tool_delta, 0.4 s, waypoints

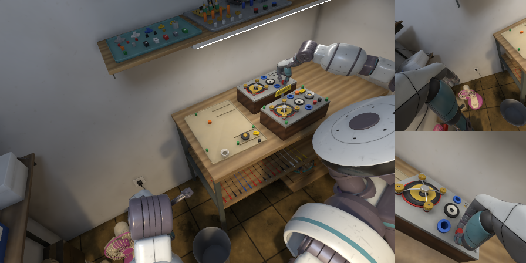R 408 810 1202, 0 100 0, -44 0 90, 3, tips 22 41 153, 24 74 154, 9 54 89. L -232 651 308, 0 100 0, 69 0 -72, 119, tips 21 14 152, 30 -130 154, 6 -130 154. Base. Camera 944, -11 69 72, 99 16 0

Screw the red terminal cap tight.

R500500499500500557497t501509498i501492498m500500494 L500500500 B500500500
